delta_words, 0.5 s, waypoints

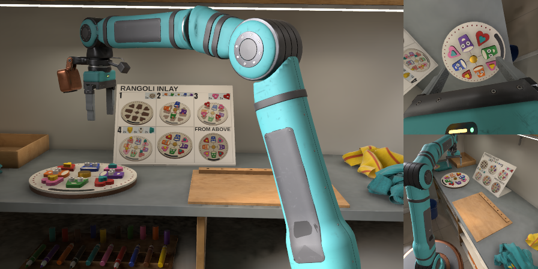R -285 192 1287, 0 100 0, -24 0 -97, 110. Camera 404, 0 19 98, 100 -2 0

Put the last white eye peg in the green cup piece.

done
